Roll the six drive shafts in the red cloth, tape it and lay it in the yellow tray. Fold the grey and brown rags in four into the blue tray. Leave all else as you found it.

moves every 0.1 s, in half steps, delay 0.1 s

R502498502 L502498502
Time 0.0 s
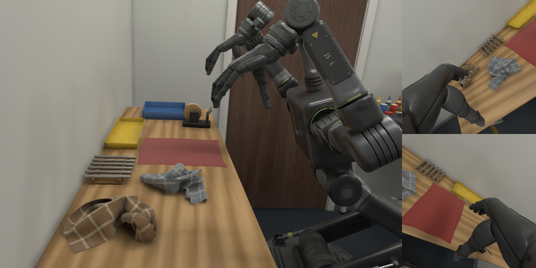C518 R524539535500600500400500502096t515488623i521606624m504606625r487607622l472604602e554513611 L527543432500600500600500498096t515512623i521394624m504394625r487393622l472396602e593554405

B505502503
B516508511
B531515522
L493504495 B540519528
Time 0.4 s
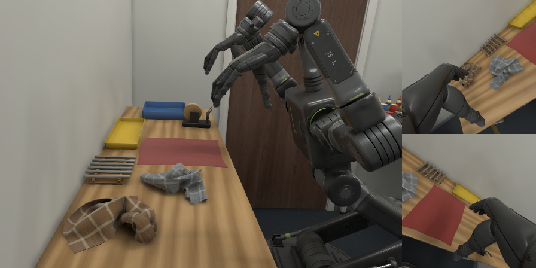C518 R521539532500600500400500499096t515488623i521606624m504606625r487607622l472604602e550513609 L526542429500600500600500500096t515512623i521394624m504394625r487393622l472396602e592554404

B542520529
B535517524
B521510515
hold
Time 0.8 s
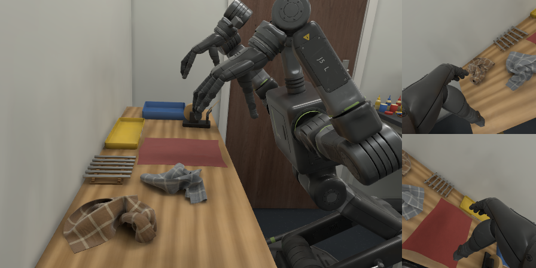C518 R503540513501600501400501492096t515488623i521606624m504606625r487607622l472604602e528513594 L516544411501600501600499508096t515512623i521394624m504394625r487393622l472396602e587554393

hold
hold
hold
hold
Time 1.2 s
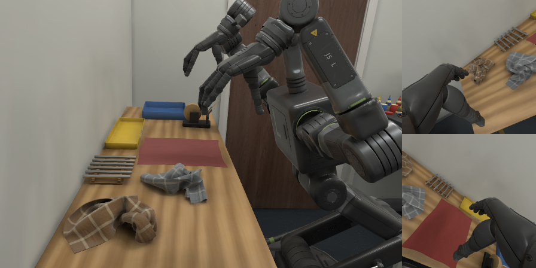C518 R506539515500600500400500491096t515488623i521606624m504606625r487607622l472604602e527513593 L519542412500600500600500509096t515512623i521394624m504394625r487393622l472396602e587553392

hold
hold
hold
hold
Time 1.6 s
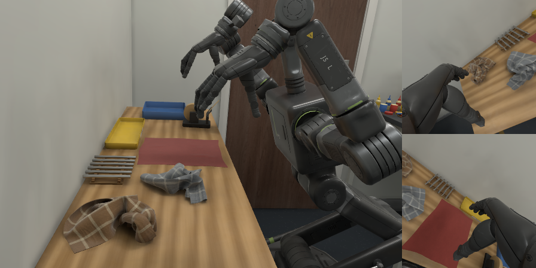C518 R504539514500600500400500491096t515488623i521606624m504606625r487607622l472604602e526513593 L518543411500600500600500509096t515512623i521394624m504394625r487393622l472396602e587554392

hold
hold
Lr500501500
Li501500500m501500500r500518501l500505503
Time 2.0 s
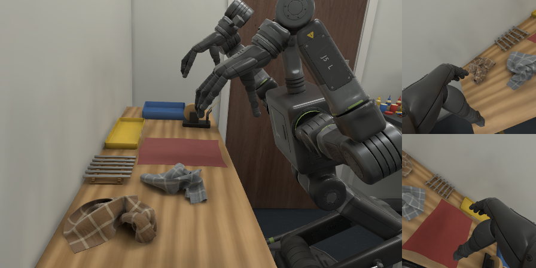C518 R504540514500600500400500491096t515488623i521606624m504606625r487607622l472604602e526513593 L518543411500600500600500509096t515512623i521394624m504394625r487393622l472396602e587554392

Li502500500r501547490l503533506
Lm502500500r502563461l507560489
Li502500500r502545449l507558460
Lr501519456l502531454
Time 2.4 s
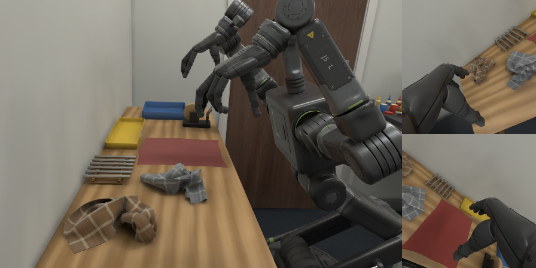C518 R504539514500600500400500491096t515488623i521606624m504606625r487607622l472604602e526513593 L518543411500600500600500509096t515512623i523395624m506394625r489452599l477444602e587554392

Lr501503480l501507471
Lr501501494l500499489
Lt500498501i500505501m500502500r500500498l501499495
R502498509 L497500506500504500500t500493501i500511501m500508500
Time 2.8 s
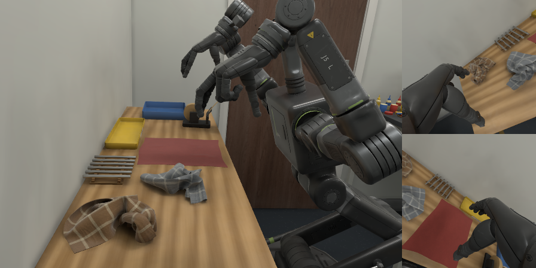C518 R504539514500600500400500491096t515488623i521606624m504606625r487607622l472604602e526513593 L518543411500600500600500509096t515512623i524395624m506394625r490460568l478462562e587554392

R503500517 L490504512498508502500t500489501i500514501m500512500
R503504529502500500500 L476512520498516502500t500488501i500512500m500512500
R503508539504500501500 L465518526498524502500t500488500i500511500m500512500
R502508545504500501500 L458524529495528503500t500488500i500511500m500512500
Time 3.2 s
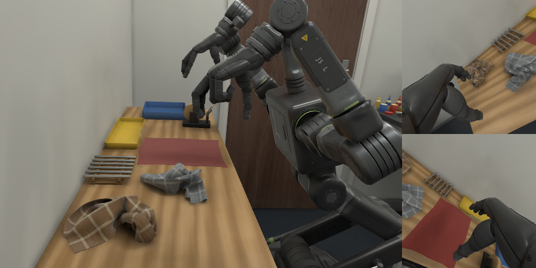C518 R504540518500600501400500491096t515488623i521606624m504606625r487607622l472604602e526514595 L514545414500600499600500500076t515500624i524411626m506407625r490460566l479461560e586554392

R502508547504500501500 L456526531495530503500t500488500i500511500m500512500
R503510549 L455526532497532504500t500488500i500511500m500512500
R503510551504500501500 L455526532497532504500t500489500i500512500m500512500
R503510551504500499500 L455526532495532505500t500490500i500513500m500512500
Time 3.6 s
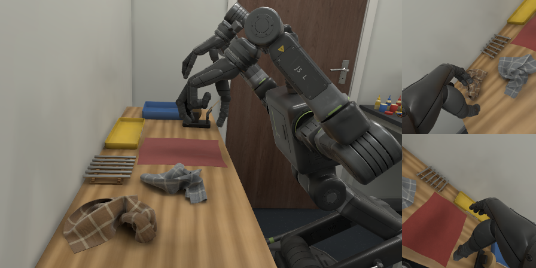C518 R504543527499600503400500491096t515488623i521606624m504606625r487607622l472604602e527516603 L504551420497600497598502478048t515486625i524424626m506422625r490460566l479461560e583554392

R503508549504500499500 L455524532495530505500t500490500i500506500m500512500
R503508549504500501500 L453524532497530504500t500490500i500506500m500505500
R503508549504500501500 L453524532497532504500t500491500m500505500
R503510551504500501500e513512541 L453526532497532504500t500496500m500503500
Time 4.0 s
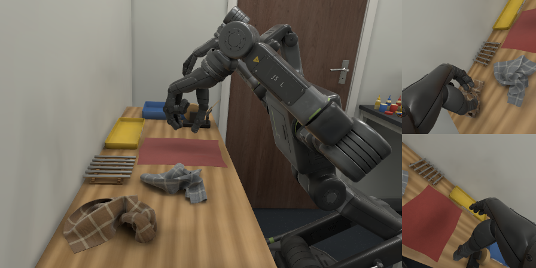C518 R504545538499600507400500491096t515488623i521606624m504606625r487607622l472604602e527519612 L494557426494600495590503457025t515474625i524434626m506433625r490460566l479461560e577553393

R503510551504500501500 L455526532495530505500t500498499i500503499m500502499
R503510549504500501500 L455526532495530505500t500492498i499505499m500505499r500500498l500500499
R503510549504500501500 L455524532495530503500t500499500i500500499m500501500r501500500l500501500
R503510549504500499500 L453526532497532504500i500498500
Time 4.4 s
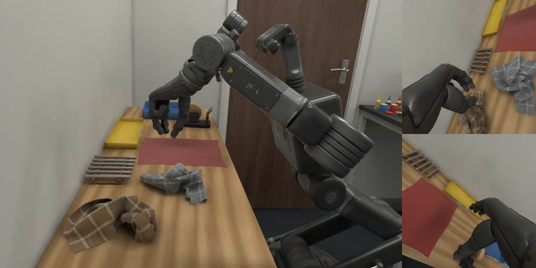C518 R504547548499600509400500491096t515488623i521606624m504606625r487607622l472604602e530522621 L484563432490599493578504437014t515467623i523439625m506438625r490460566l479461559e570553395

R503508549504500499500 L456526531497532504500r500500501l500500501
R503508549504500501500 L456524531497530504500
R503510549504500501500 L455524532495530503500
R503510551504500501500 L453526532495532505500
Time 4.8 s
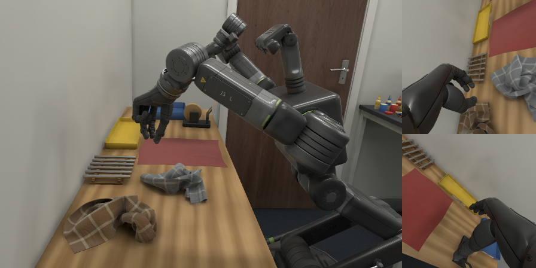C518 R504550558499599512400500491096t515488623i521606624m504606625r487607622l472604602e532526628 L474568438487599494562503422018t515470624i524436625m506437625r490460566l478461560e561553399

R503510551504500501500e522520537 L453526532495532505500
R503510551504500501500 L454526530495530503500
R503510549504500501500 L456524531495530503500
R504508545504500501500 L454528530497530504500
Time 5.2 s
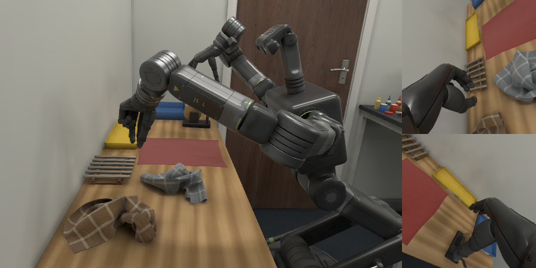C518 R504552568499599515400500491096t515488623i521606624m504606625r487607622l472604602e537531637 L463574444483598494542501409018t515470624i524436625m506437625r490460566l478461560e550554404

R503506539504500501500 L452532528497530504500
R503504529 L449540523497528504500
R503502519 L448548519498526502500e446510553
R502500509 L446554515500522502500e443514557
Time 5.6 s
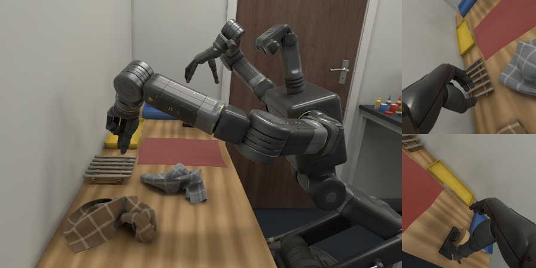C518 R505554576498599517400500491096t515488623i521606624m504606625r487607622l472604602e540536642 L452582450480598496522501402018t515470624i524436625m506437625r490460566l478461560e538556413

R502498502502500500500 L449550511500518502500
L462542509500514500500
L474526507500510500500
L489510504
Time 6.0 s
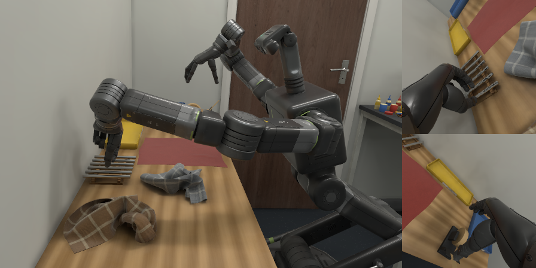C518 R504554577498598517400500491096t515488623i521606624m504606625r487607622l472604602e540536643 L442592452480598499510501400018t515470624i524436625m506437625r490460566l478461560e527559424

L498502502500502502500
hold
hold
hold
hold
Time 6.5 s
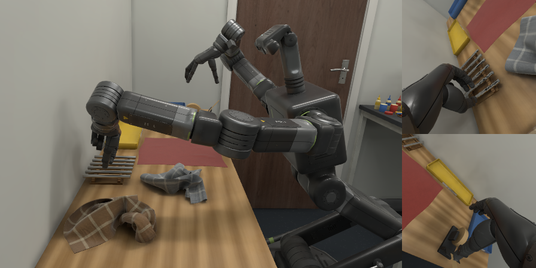C518 R505554577498598517400500491096t515488623i521606624m504606625r487607622l472604602e540536643 L441593452479598499508501400018t515470624i524436625m506437625r490460566l478461560e525560427

L504496499
R504496499 L506494499
hold
hold
L502498500
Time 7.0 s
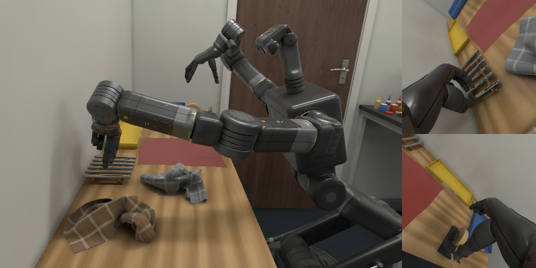C518 R505554576498598517400500491096t515488623i521606624m504606625r487607622l472604602e540536643 L442593452479598499508501400018t515470624i524436625m506437625r490460566l478461560e525560427

hold
L502500500t500499500i500499500
L500506500t500494499i500501500m500502499r500500499l501500499
L498516502498500500500t500499500i500501500m500501500l501500500
L495524503t500497499
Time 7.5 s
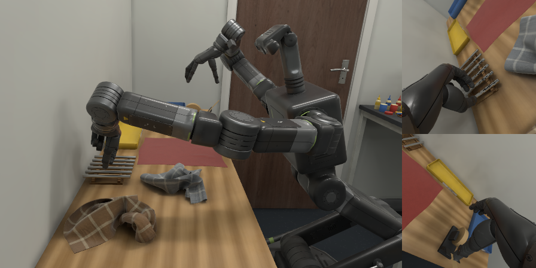C518 R505554576498598517400500491096t515488623i521606624m504606625r487607622l472604602e540536643 L441594452479598499508501400015t515467624i524436625m506438625r490460566l479461560e525560427

L495526503t500502500i500501500
L498522502
L500514500
hold
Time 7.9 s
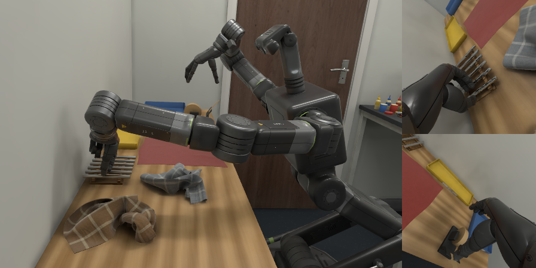C518 R505554576498598517400500491096t515488623i521606624m504606625r487607622l472604602e540536643 L440600453480598498508500400015t515468624i524438625m506438625r490460566l479461560e524563428

hold
hold
L502498500504500501500
L502498500508502501500
L505500497514502501500
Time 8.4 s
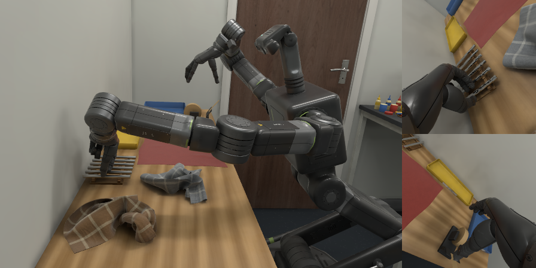C518 R505554576498598517400500491096t515488623i521606624m504606625r487607622l472604602e540536643 L440600453479598500508502400015t515468624i524438625m506438625r490460566l479461560e524563428

L505500497520504502500
L503504494524504502500
L503504496526506503500
L504508499520504502500
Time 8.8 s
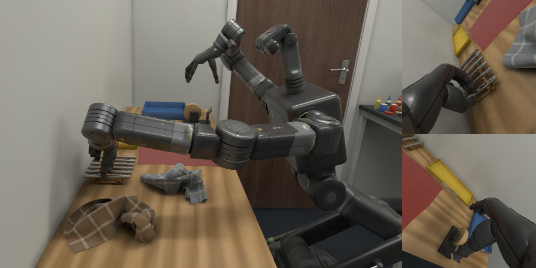C518 R505554576498598517400500491096t515488623i521606624m504606625r487607622l472604602e540536643 L440601452478596515505516401015t515468624i524438625m506438625r490460566l479461560e524567428

L504508499514502503500
L504510499508502501500
L504508499
L504508503
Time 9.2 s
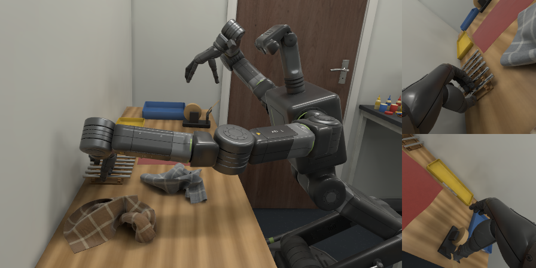C518 R505554576498598517400500491096t515488623i521606624m504606625r487607622l472604602e540536643 L440603452477594524503525403015t515468624i524438625m506438625r490460566l479461560e523570428

L502504500
L502500500
hold
L504498501
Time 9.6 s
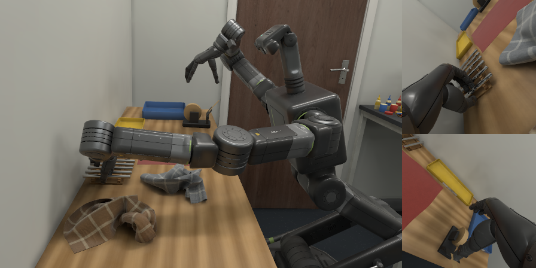C518 R505554576498598517400500491096t515488623i521606624m504606625r487607622l472604602e540536643 L440604452478594524503525403015t515468624i524438625m506438625r490460566l479461560e523571429

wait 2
Lt500499500i500502500m500502500
Lt500496500i500504500m500505500
hold
Li500504500m500505500
Lt500501500i500504500m501500500
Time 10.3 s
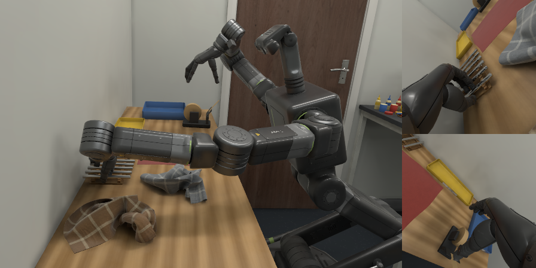C518 R505554576498598517400500491096t515488623i521606624m504606625r487607622l472604602e540536643 L440604452478594524503525403010t515466624i524441625m506441625r490460566l479461560e523571429

Lt500497499i500501500m500502499
Lt501492498i499502499m500504498r500500499l500500498
Lt501485496i499505498m499507497r500500497l500500497
Lt502483494i498507497m499508496l501500497
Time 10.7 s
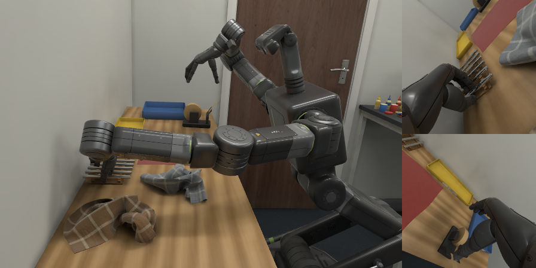C518 R505554576498598517400500491096t515488623i521606624m504606625r487607622l472604602e540536643 L440604452478594524503525403009t515466624i524442625m506442625r490460566l479461559e523571429

Lr500500497l501500497
Lt502483494i498508497m500510496r500500497
Li499508497m500509496l500500498
Lr500500497l500500498
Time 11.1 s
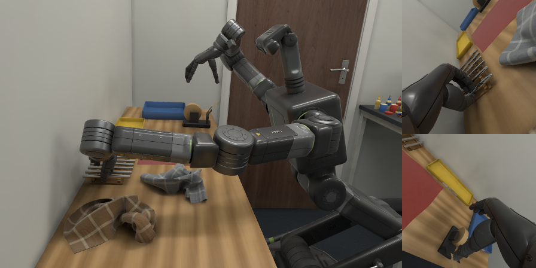C518 R505554576498598517400500491096t515488623i521606624m504606625r487607622l472604602e540536643 L440604452477594524503525403005t515463623i523442625m506443625r490460562l479461556e523571429

Ll500499498
Lr500499497l500499498
Ll500499498
R502498500
hold
L504496501r500499499l500499499
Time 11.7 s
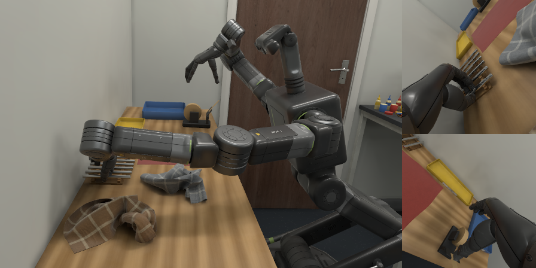C518 R505554577498598517400500491096t515488623i521606624m504606625r487607622l472604602e540536643 L440604452477594524503525403005t515463623i523443625m506443625r490459557l478459552e523571429

L504492501
L504486501
L506478501r499499499
L509468504
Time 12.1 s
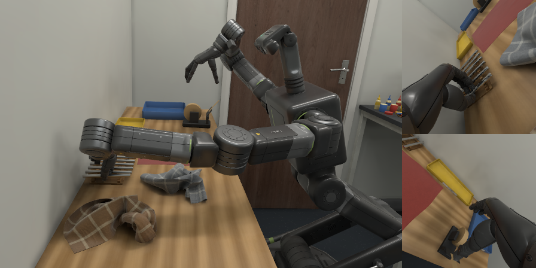C518 R505554576498598517400500491096t515488623i521606624m504606625r487607622l472604602e540536643 L440603452478595524503525403005t516463624i523443625m506444625r490459557l478459551e523570429

L513464506
L515462509e510482488
L517464507
L515470507
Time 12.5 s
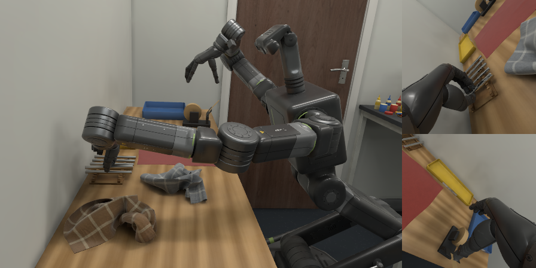C518 R505554576498598517400500491096t515488623i521606624m504606625r487607622l472604602e540536643 L442596453477594524503525403005t516463624i523443625m506444625r490458556l478458551e525568426

L511480504
hold
hold
hold
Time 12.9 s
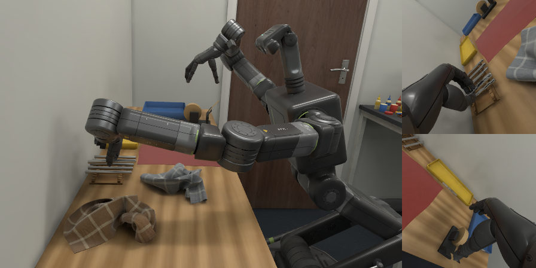C518 R505554576498598517400500491096t515488623i521606624m504606625r487607622l472604602e540536643 L444593454477594524503525403005t516463624i523443625m506444625r490458556l478458551e527566424

hold
L506496509500496500500
L511494518498490500500
L517492530498482500500
L523490541498474500500
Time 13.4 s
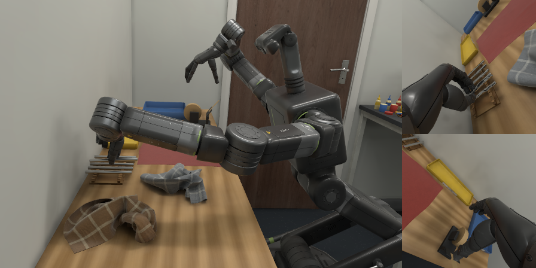C518 R505554576498598517400500491096t515488623i521606624m504606625r487607622l472604602e540536643 L445592456477595522508524403005t516463624i523443625m506444625r490458556l478458551e529566421

L527490550498470498500
L527488552496468499500e535484466
L527488552496468499500e531476473
L529488552498468500500e524476480
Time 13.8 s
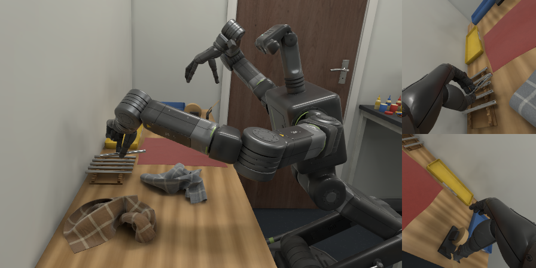C518 R505554576498598517400500491096t515488623i521606624m504606625r487607622l472604602e540536643 L449591466474595514529522407005t516463624i523443625m506444625r490458556l478458551e537566412

L531490554498466498500e519472487
L531494552498466498500e513466494
L533494551498466498500
L538500550500468498500
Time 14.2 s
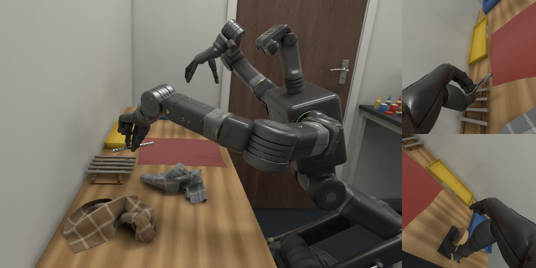C518 R505554576498598517400500491096t515488623i521606624m504606625r487607622l472604602e540536643 L455590477472596506550520416005t516463624i523443625m506444625r490458556l478458551e541559409

L540504548500468498500
L540506548500468498500
L542504548500466498500
L540506546500466498500
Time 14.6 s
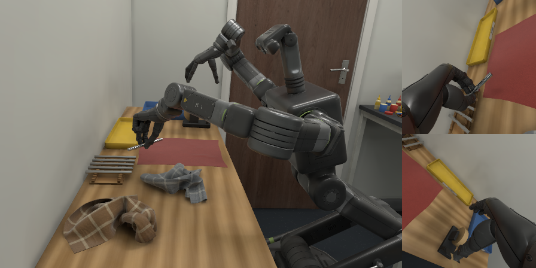C518 R505554576498598518400500491096t515488623i521606624m504606625r487607622l472604602e540536643 L463591487473596499568519429005t516463624i523443625m506444625r490458556l478458551e543552410

L540506546498466498500
L540508546498466498500
L540506548500466498500
L540506548500466498500
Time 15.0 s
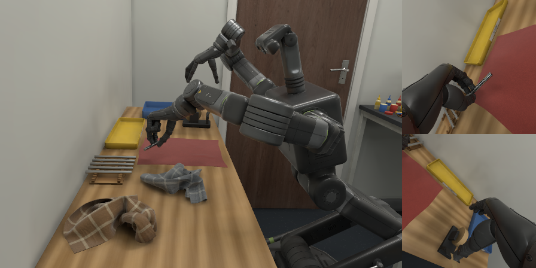C518 R505554577498598517400500491096t515488623i521606624m504606625r487607622l472604602e540536643 L471593496475597492584517448005t516463624i523443625m506444625r490458556l478458551e539547415

L540506546498468498500e465468559
L540506546498468498500
L540506546498466498500
L540508546498466498500
